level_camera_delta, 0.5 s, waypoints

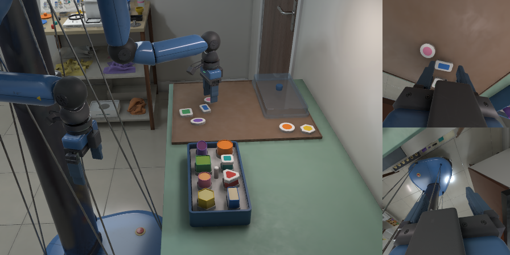R -290 627 751, 0 100 0, -23 0 -97, 94. L 56 722 1288, 0 100 -1, 37 -1 -93, 55. Base. Camera 793, -2 56 83, 100 3 0

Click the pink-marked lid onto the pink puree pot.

R500500500 L496508559502494500500
